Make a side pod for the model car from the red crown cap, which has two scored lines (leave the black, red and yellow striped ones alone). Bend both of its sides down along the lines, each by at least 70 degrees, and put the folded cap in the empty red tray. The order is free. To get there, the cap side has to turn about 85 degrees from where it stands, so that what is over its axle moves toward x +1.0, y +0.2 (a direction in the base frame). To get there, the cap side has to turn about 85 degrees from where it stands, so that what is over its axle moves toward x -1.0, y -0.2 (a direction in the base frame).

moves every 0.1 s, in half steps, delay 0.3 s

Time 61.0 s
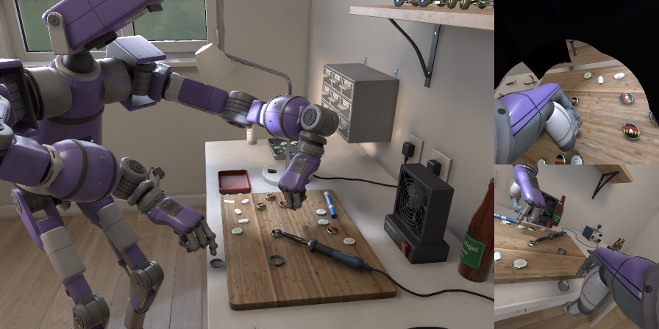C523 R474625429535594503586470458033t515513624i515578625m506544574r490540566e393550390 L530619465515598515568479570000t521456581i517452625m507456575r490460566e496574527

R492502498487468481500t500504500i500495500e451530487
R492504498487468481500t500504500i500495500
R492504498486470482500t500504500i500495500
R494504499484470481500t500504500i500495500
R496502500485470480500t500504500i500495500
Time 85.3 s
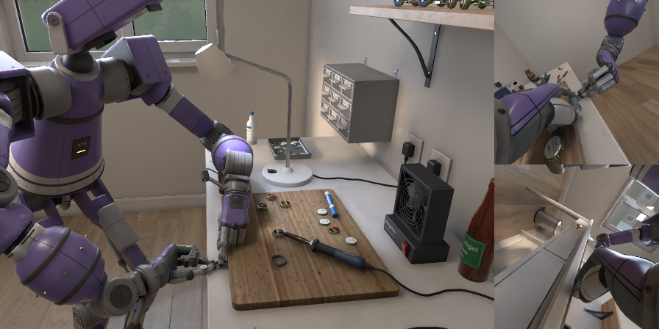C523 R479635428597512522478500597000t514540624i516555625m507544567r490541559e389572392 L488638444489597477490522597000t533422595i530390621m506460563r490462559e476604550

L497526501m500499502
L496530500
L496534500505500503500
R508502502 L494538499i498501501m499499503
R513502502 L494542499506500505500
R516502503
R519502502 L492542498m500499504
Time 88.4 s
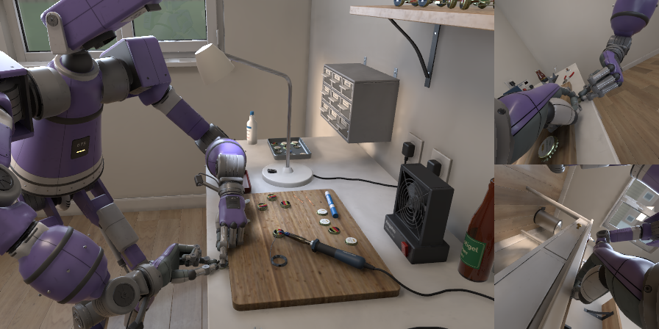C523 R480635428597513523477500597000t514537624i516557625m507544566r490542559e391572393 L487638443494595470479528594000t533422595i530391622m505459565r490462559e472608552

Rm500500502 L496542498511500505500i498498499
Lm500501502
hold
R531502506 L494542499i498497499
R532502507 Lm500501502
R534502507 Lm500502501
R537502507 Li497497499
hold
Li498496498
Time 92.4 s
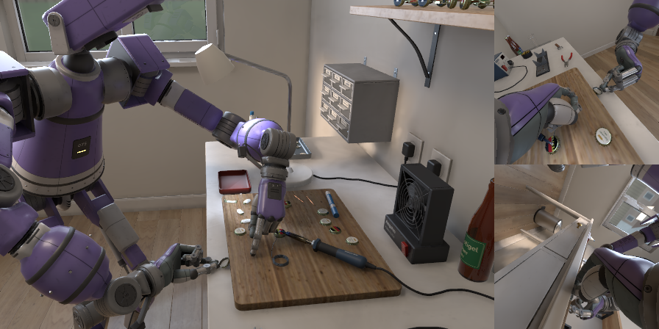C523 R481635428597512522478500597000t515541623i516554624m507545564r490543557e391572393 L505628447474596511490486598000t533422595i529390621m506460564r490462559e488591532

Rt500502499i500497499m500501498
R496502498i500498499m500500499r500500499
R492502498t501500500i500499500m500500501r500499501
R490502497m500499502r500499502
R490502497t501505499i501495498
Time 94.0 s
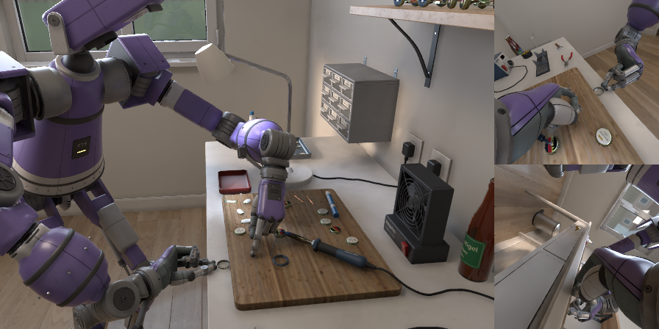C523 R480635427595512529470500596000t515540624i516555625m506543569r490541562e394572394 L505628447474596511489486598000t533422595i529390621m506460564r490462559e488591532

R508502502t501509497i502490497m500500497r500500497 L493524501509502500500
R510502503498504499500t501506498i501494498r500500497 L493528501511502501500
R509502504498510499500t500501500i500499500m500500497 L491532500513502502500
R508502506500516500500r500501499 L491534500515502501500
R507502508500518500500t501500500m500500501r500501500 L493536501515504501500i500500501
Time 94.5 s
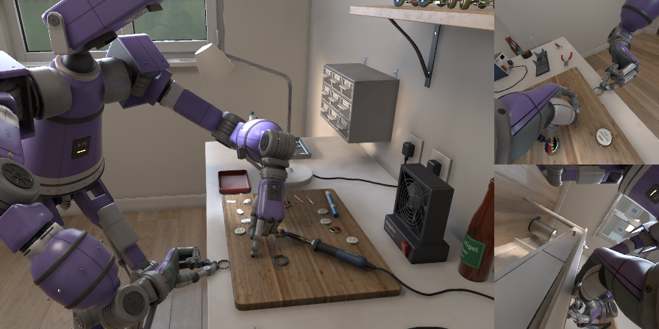C523 R481635427593512536464500593000t515542623i517553624m506544569r490541562e396573396 L505628447475596511489486598000t533422595i529391621m506460564r490462559e488591532

R507502508500520500500t501500500i500501500r500500501 L492536503
R507502508500520500500m500500502r500499502
R507502508500516500500t501500500i499503501m500500502r500499502 Li500498500
R507502503502510501500t500501500m500500502r500500502
Rt500502499i500501500m500500501r500500501 Li500498499
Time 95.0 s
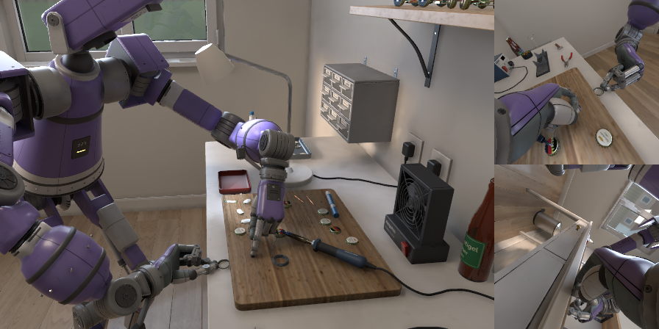C523 R480635428597512520480500598000t515539624i517552624m506544569r490541561e390572392 L505628447476596510489487599000t533422595i528391622m506460564r490462559e488592532

R507502499500502500500t500503500i500499500 Li499499499
Ri500499500 L495530502
Rt500503499i500498499 Li496504502
R506502501500502500500t500502499i500499499r500500499 Li496505503
R506502505500510500500t500501500i500499500 L496522503520500501500i495508504
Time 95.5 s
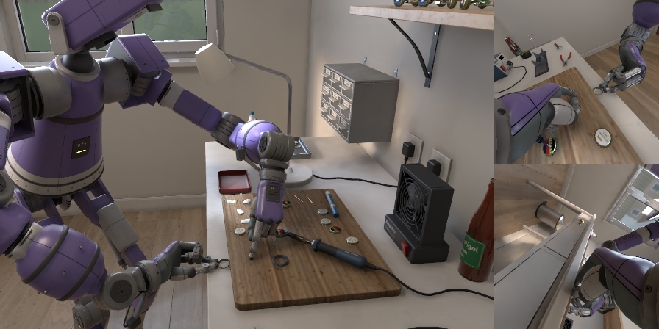C523 R480635429598512515485500599000t515540624i516554625m506544571r490541563e388573392 L505629447475596511490486599000t533422595i532382618m506460564r490462559e487592532

R505502509500518500500r500500501 L496520500523500502500i494509505
R505502509500524500500t501502500i500499500r500500501 L495520497525502503500i494512506
R506502512500524500500 L495520497526502501500i494512506
R506502512500524500500t501502499i500501500 L494522499528500502500i494514506
R502504510500522500500t501499499 L496524500528500502500i494515506
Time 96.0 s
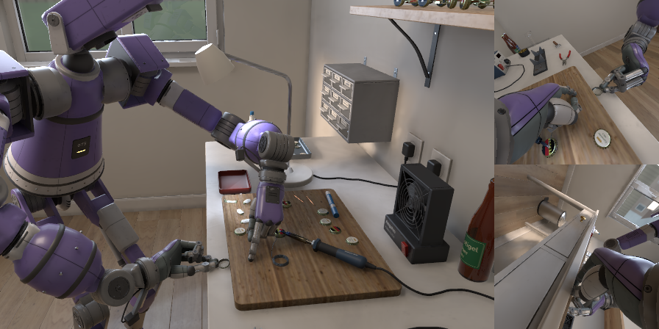C523 R480635430599512506494500600000t514540624i516553625m506544571r490541563e383575391 L504629446474595515490482598000t533422595i532380617m506460564r490462559e488590529

R494504504t500497500i500503501m500500502r500500503 L493526501528502502500i494516506
R490502502 L492526503528502502500i494516506
R494502495500492500500m500500502 L494528504527502504500i495517506
R498504490500482500500m500500502 L494528504529502505500i495518506
R503502490500478500500 L494530504530502503500i495518505
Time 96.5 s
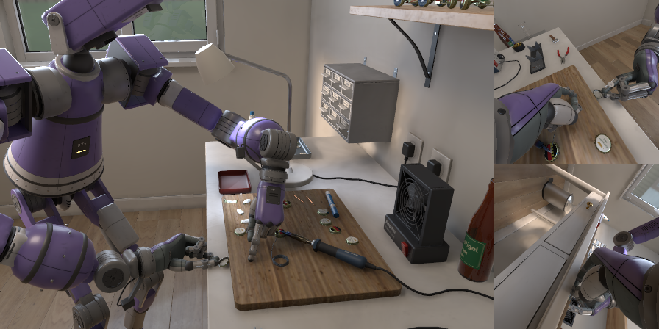C523 R480635432599512490510500599000t515539624i516556626m506544572r490541565e376580391 L504626444473593524491472596000t533422595i529385619m506460564r490462559e489587523

R503502490500478500500 L491530505528502502500i496519505
R503502490500478500500 L491532509526502501500i496519504
R504502491499480502500i500498499
R503502493 Li498518504
Ri500497499 L494536517i498519504
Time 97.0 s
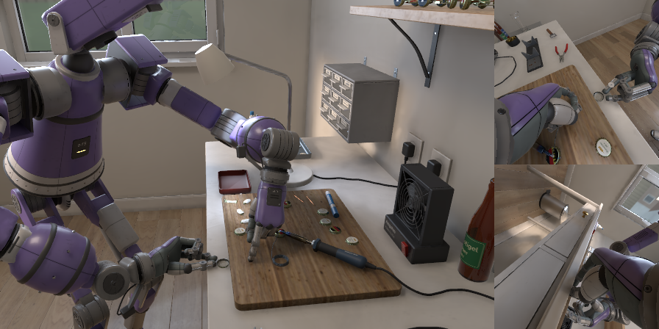C523 R479635430599512506494500600000t515538624i516558626m506544574r490541566e384574391 L504625442472591530491466594000t533422595i527389621m506460564r490462559e489585517

R501502498500500500500
L494536517519502502500i498518504
Li497516504
R503502499500498500500 Li497514504
R503502495500490500500 Li497511504
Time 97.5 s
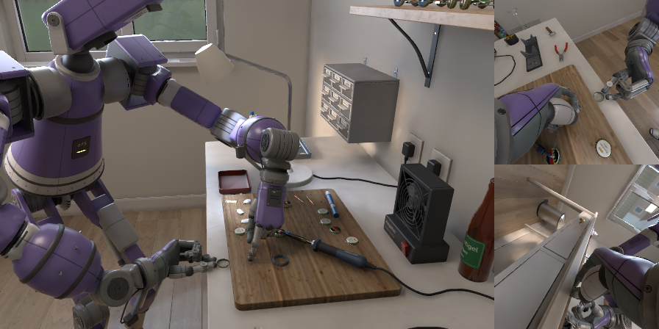C523 R479635430598512513487500599000t515538624i516556626m506544574r490541566e386573391 L504625442472591531491465593000t533422595i528395621m506460564r490462559e489585517

R503502488500482500500 Li497508503
R504502487500478500500i500498499 Li497507503
R505502489500480500500 Li497505502
R507502495500488500500i500498500 Li498503501
R509502500 Li498500501
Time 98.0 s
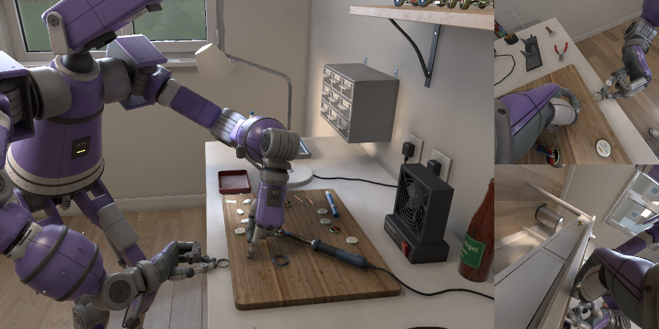C523 R479635429597512522478500598000t515538624i516556625m506544574r490541566e391572393 L504625442472590532491465593000t533422595i528401624m506460564r490462559e489584517

R511502501t500503499i500497499 Li498499500
R512502503502504501500t501506498i501495498m500500497r500500497 Li498498500
R509502504500512500500t500501500i500501500 Li498496499
R507502508500520500500t500502500i500499500 Li498495499
R508502511500524500500t501505499i501496499m500500498r500500498 Li498494499
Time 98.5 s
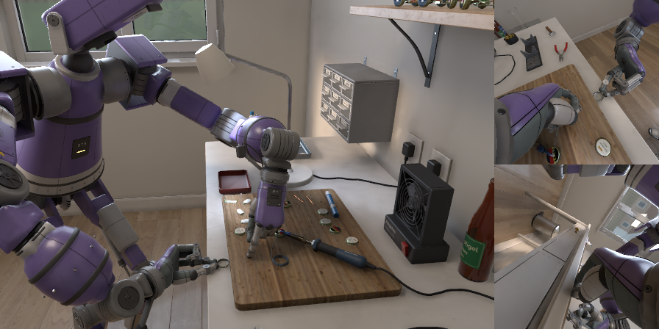C523 R480635428595512529471500596000t515539624i516554625m506544574r490541566e393572394 L504625443472590532491464593000t533422595i528399625m506460564r490462559e489584517

R509502509500522500500m500500497r500500497 Li498493498
R509502504t501504499i501498499m500500497 Li499492498
Rt500503499i500499499r500501498 Li499491497
Rt500502500i499500500r500501500 Li499491497
Rm500500501r500500501 L494538508i499490496
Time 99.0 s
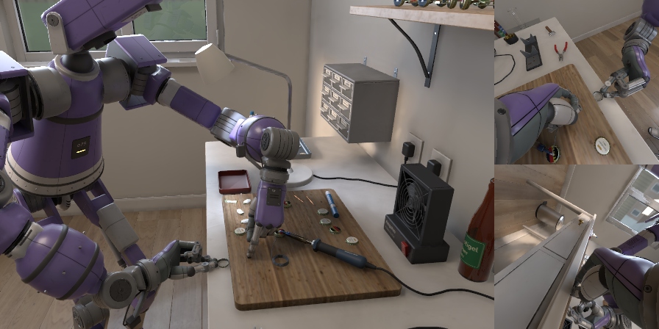C523 R480635430598512513487500599000t515540624i517553625m506544569r490541561e387573391 L504625443472590532491464593000t533422595i528398624m506460564r490462559e489584517

R506502501500502500500t501501500i500500501m500500502 Li499489496
R493500497i500501500r500499502 Li499488496
R473494492m500500502
R448476488t500499500r500500502 Li498488496
R439452489501502503500t500497500i500502500m500500502r500500504
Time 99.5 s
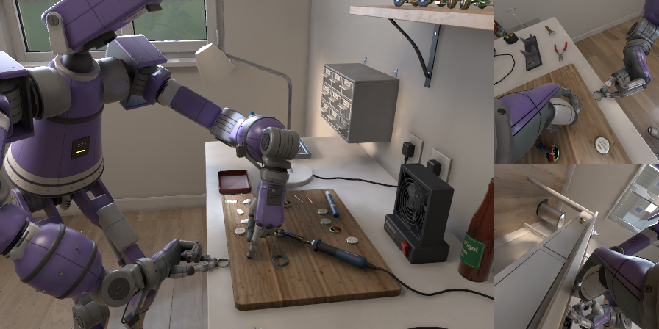C523 R479634430599512512488500599000t515540624i516554625m506544570r490541562e385573391 L504625443471590532491464593000t533422595i528397623m506460564r490462559e489584517

R454428494502510510500i500502501m500500502e420446473 Li498487496
R474410499501520516500m500500502 Li498486495
R485402499500524518500m500500502
R485402499501524521500
R485400499501524521500 Li498484494
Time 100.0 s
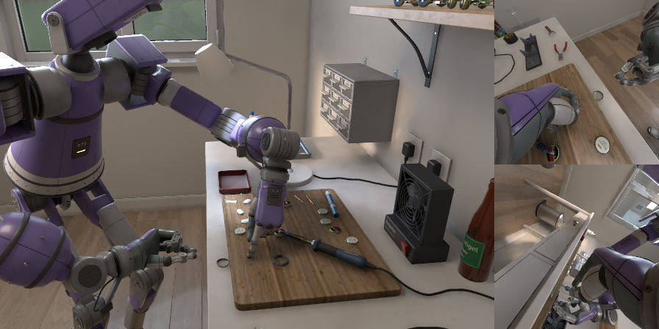C523 R467622428598517506494500600000t515538624i516556625m506544572r490540566e367561385 L504625444471590532491464593000t533422595i528397624m506460564r490462559e489584517

R487412500502520519500 Li498483493
R492450498501512512500
R499484497 Li498481491
hold
Li498481492
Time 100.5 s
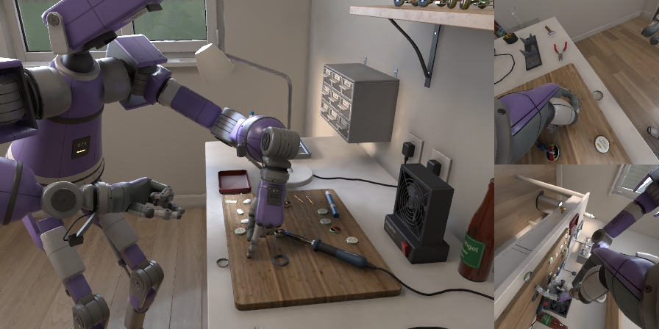C523 R462597428593534485516500599000t515537624i516556626m506544574r490541566e352550384 L504625444471590532491464593000t533422595i528395623m506460564r490462559e489584517

hold
Li498481492
R505506494 Li498480491
R508506493 Li498479491
hold
R504504495 Li498478490
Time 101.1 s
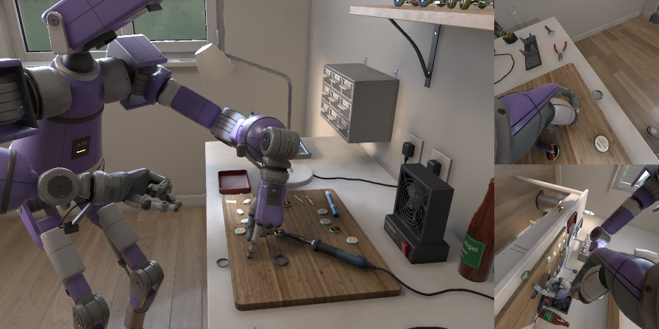C523 R462597428593534485516500599000t515537624i516556626m506544574r490541566e352550384 L504625444471590532491464593000t533422595i528395622m506460564r490462559e489585517

Li498478489
Li498479488
Li497481489
R503504495
R504506491499502502500 Li494495497
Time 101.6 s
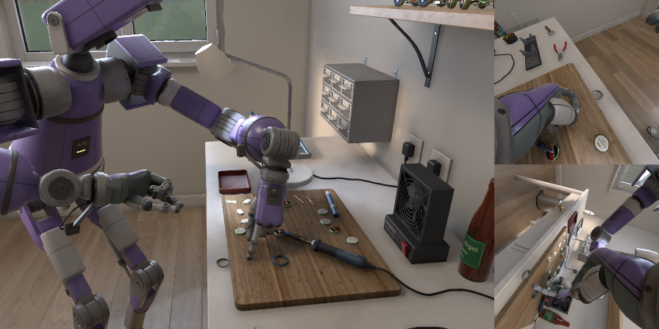C523 R463597427593534485516500599000t515537624i516556626m506544574r490541566e353550384 L503625444471590532492464593000t533422595i531382618m506460564r490462559e489585518

R506512487496504503500 Li493500500
R509518482495506502500 Li493501500
R509522477492506503500 Li493505504
R508528475490506506500 Li492508506
R507532472489504508500 Li492511508
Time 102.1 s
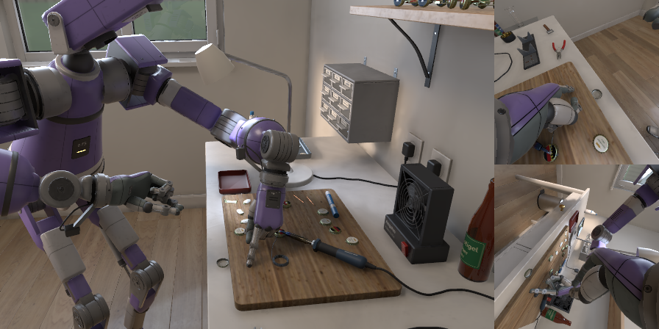C523 R464599425592535482518503598000t515537624i516556626m506544574r490541566e353552384 L503626444471590533492464593000t533422595i533368608m506460564r490462559e489585517

R504538473489504510500e506510501 Li492513509
R502542477489502513500e504514502 Li492515509
R498546481491498514500e501530503 Li492517510e497496483
R495546487491494514500e496532503 Li492519511
R492548494494488513500e496530503 Li492522511
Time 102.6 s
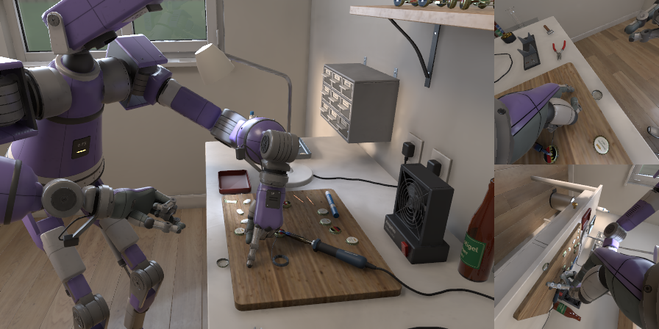C523 R464608419588540475521514597000t515537624i516556626m506544574r490541566e354555384 L503626443471590532492464593000t533422595i532370610m506460564r490462559e489585517

R490544502496484509500e503526504 Li492524512
R491538509499482506500e498526504 Li491526512
R490530515503480504500e502528505 Li491527512
R492520521507478499500e499530506 Li491530513
R495512524510478494500e499528506 Li492532513
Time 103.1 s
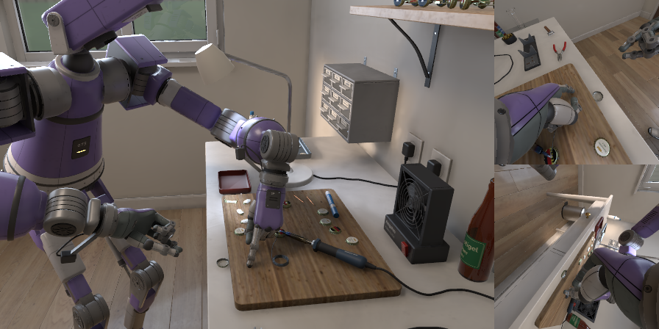C523 R462620418587547482509520598000t515537624i516556626m506544574r490541566e354563385 L503626443472590532492465593000t533422595i531373612m506460564r490462559e489585517

R498502523512480488500e499524506 Li492533513
R500494522512482484500e499524506 Li492534511
R505486518514484480500e495524506 Li492534510
R507482514516488476500e497524507 Li492533509
R508478506514494476500e495520506 Li492533508
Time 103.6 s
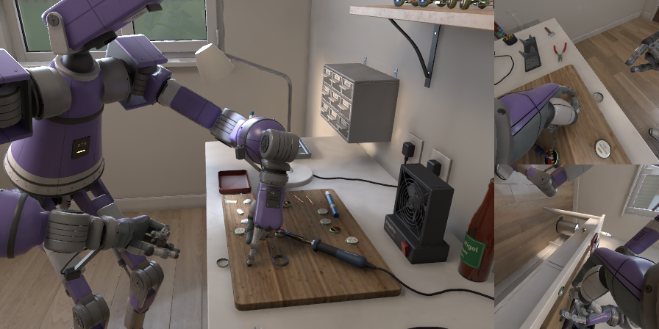C523 R460622424590543502493512599000t515537624i516556626m506544574r490541566e354570387 L503626442472591531491465593000t533422595i530378616m506460564r490462559e489585517

R508478502511496477500e496516505 Li493532507
R510480498508498479500e497514505 Li493531507
R508482497507500481500e497512505 Li493530506
R506486496507502486500e498510504 Li494525504
R504492495504502491500 Li495519502
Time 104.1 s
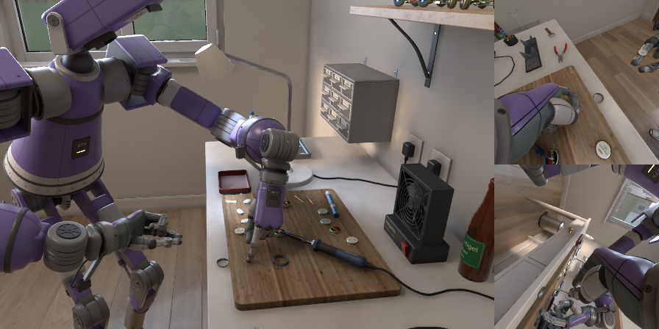C523 R462616427597522513486503599000t515537624i516556626m506544574r490541566e353574388 L503625442471591531491466594000t533422595i528393621m506460564r490462559e489585517

Li495513501
Li496507501
Li497503501
Li497500501
Li497498501
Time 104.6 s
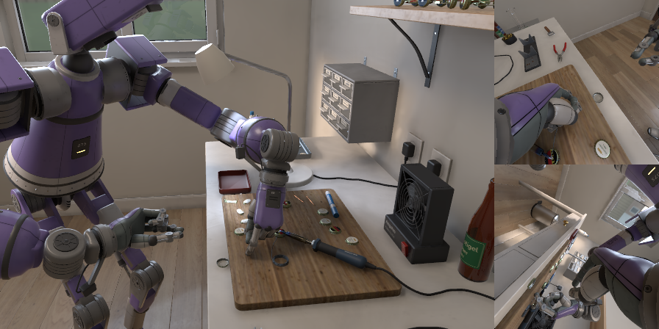C523 R463612427598512513487500599000t515537624i516556626m506544574r490541566e352576389 L503625442471590532492464593000t533422595i526410625m506460564r490462559e489584516

Li497496500
Li497494500
R502500501 Li498492499
Li498490499
R502500501 Li498491498
Li498487497
hold
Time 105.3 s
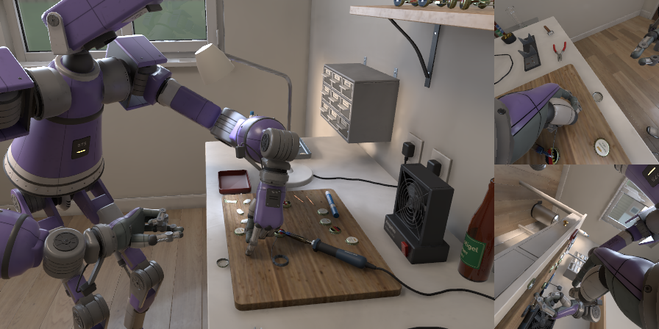C523 R463612427598512513487500599000t515537624i516556626m506544574r490541566e352576389 L503625443471590533492463593000t533422595i527407626m506460564r490462559e489584516

R505504498 L497532510i498483496
R514522498 L497516505509500500500i498482496
R524544500 L501498498500500500500i498480495
R528556502 L507492490489498499500i498480494
R528556502 L511490485479498497500i500489496
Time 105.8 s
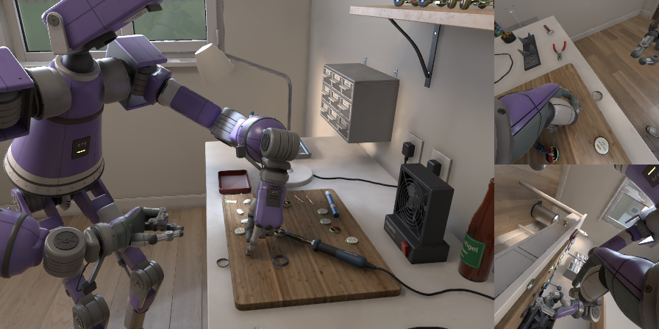C523 R464615427598512513487500599000t515537624i516556626m506544574r490541566e353577389 L503625444471590533492464593000t533422595i526401625m506460564r490462559e489584517

R527556504 L512488488473498496500i503501500
R527554504 L513490486470498497500i503505502
R531548504 L513494486470498497500i503505502
R533538505 L512494488472498498500
R522524504 L508496493483500499500
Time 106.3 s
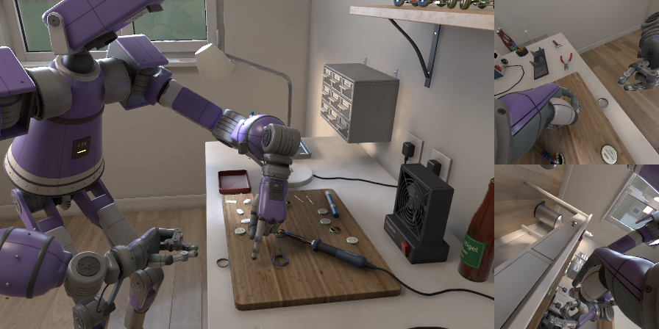C523 R472630428598512513487500599000t515537624i516556626m506544574r490541566e362587393 L506622439473596511490485598000t533422595i528388621m506460564r490462559e489587522

L504500497494500499500
hold
hold
hold
hold
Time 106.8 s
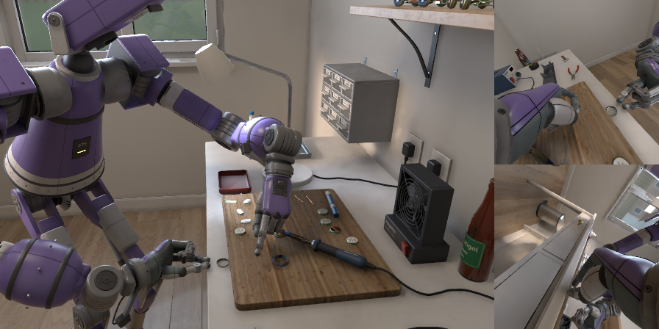C523 R476634429598512513487500599000t515537624i516556626m506544574r490541566e368590395 L508622437474597501489496599000t533422595i529390621m506460564r490462559e488590525

hold
R498498499 L498502499
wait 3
Lt500501501
Lt499513515i498501501m500501511
Lt495541529i497503502m499492538r500500502
Lt490567529i495504502m500464556r500499504
Lt486573515i496504502m499442548r500499505
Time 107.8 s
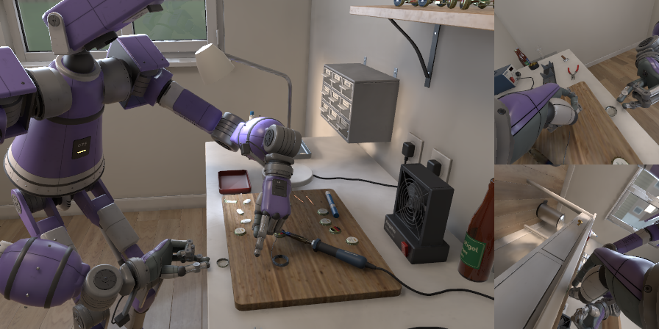C523 R476633428598512513487500599000t515537624i516556626m506544574r490541566e367590395 L507622437474597501489496599000t533425598i529390622m506461566r490462559e488590525

Lt487549502m499449524r500498504
Lt491528496m503465505r500498504
Lt496512497m501483500
hold
Lt499496500i500505501m500504499
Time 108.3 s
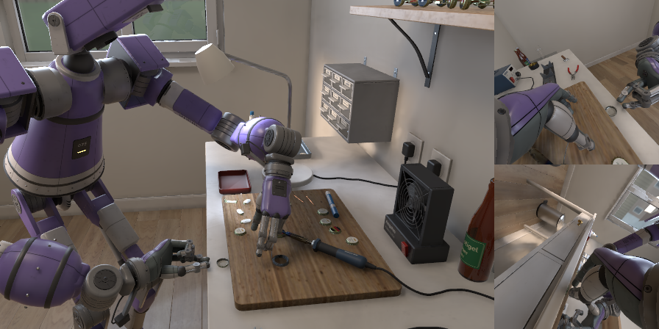C523 R476633428598512513487500599000t515537624i516556626m506544574r490541566e367590395 L507622437474597501489496599092t517506625i524394624m505403626r490460565e488590525

Lt500496501i500507501m500504500
Lt500495501i500507501m500505500
Lt500494500i500505500m500505500
Lt500495500i500505500
Lt500496500i500504500m500505500
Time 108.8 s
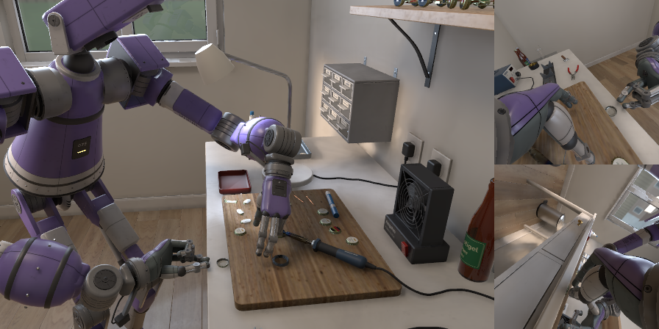C523 R476633428598512513487500599000t515537624i516556626m506544574r490541566e367590395 L507622437474597501489496599092t515507624i523400625m506399625r490460566e488590525

Lt500495500i500504500m500505500
Lt500495500i500505500m500505500
Lt500495500m500505500
Lt500495500i500504500m501505500
Lt500495500i500504500m501505500
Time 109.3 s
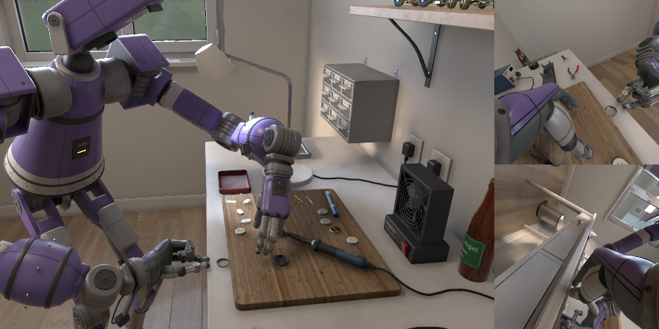C523 R476633429598512513487500599000t515537624i516556626m506544574r490541566e367590395 L507622437474597501489496599077t515499624i523408625m506406625r490460566e488590525

Lt500496500i500505500m500505500
Lt500496500i500505500m500505500
Lt500496500i500505500m500505500
Lt500496500i500505500m500505500
Lt500496500i500505500m500505500
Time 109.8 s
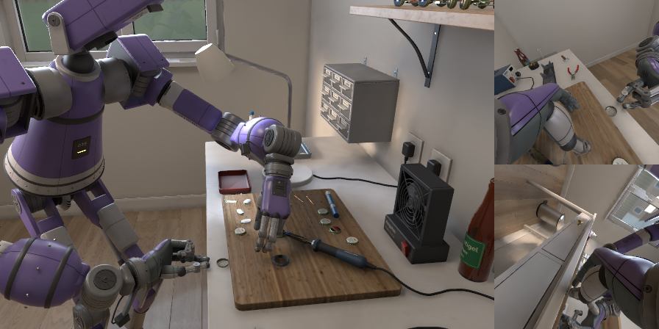C523 R476633428598512513487500599000t515537624i516556626m506544574r490541566e367590395 L507622437474597501489496599063t515493624i523415625m506414625r490460566e488590525

Lt500496500i500505500m500505500
Lt500496500i500505500m500505500
Lt500496500i500505500m500505500
Lt500496500i500505500m500505500
Lt500496500i500505500m500505500
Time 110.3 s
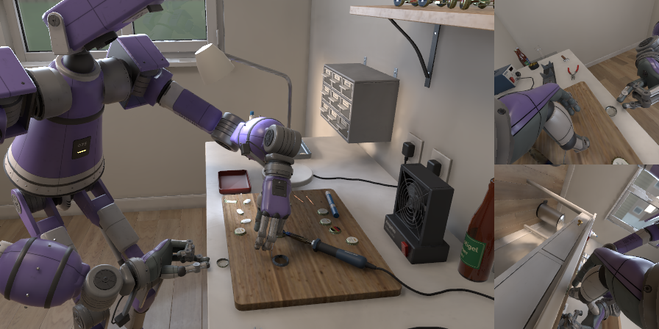C523 R476633428598512513487500599000t515537624i516556626m506544574r490541566e367590395 L507622437474597501489496599048t515486624i523423625m506423625r490460566e488590525

Lt500496500i500505500m500505500
Lt500496500i500505500m500505500
Lt500495500i500505500m500505500
Lt500495500i500505500m500505500
Lt500495500i500505500m500505500
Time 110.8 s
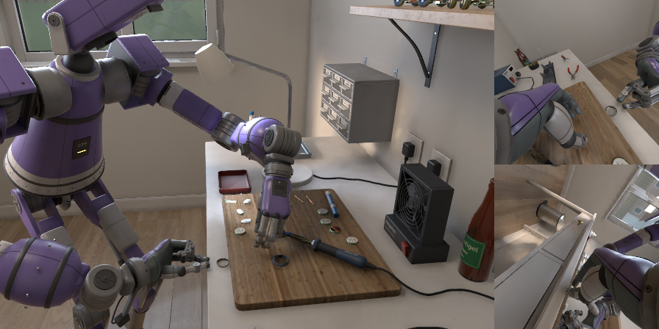C523 R476633428598512513487500599000t515537624i516556626m506544574r490541566e367590395 L507622437474597501489496599035t515480624i523431626m506430625r490460566e488590525

Lt500495500i500505500m500505500
Lt500495500i500506500m500505500
Lt500495500i500506500m500505500
Lt500495500i500506500m500505500
Lt500495500i500506500m500505500
